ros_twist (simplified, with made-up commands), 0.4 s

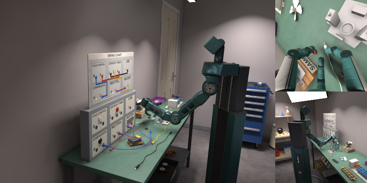R 319 -424 907, -39 -41 -83, 60 57 -56, 33, tips 0 -30 154, 19 11 152, -19 11 152. Base. Camera 1097 1208 1504, -35 -91 -21, -93 35 3

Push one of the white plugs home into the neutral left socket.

twist: {linear: {x: 0.033, y: 0.036, z: -0.011}, angular: {x: -0.01, y: 0.07, z: 0.00}}
gripper: {position: 0.033}
thumb: {thumb_x: 0.000, thumb_y: 0.000, thumb_z: 0.000}
index: {index_x: 0.000, index_y: 0.000, index_z: 0.000}
middle: {middle_x: 0.000, middle_y: 0.000, middle_z: 0.000}
cmd_vel: {linear: {x: 0.000, y: 0.000}, angular: {z: 0.000}}
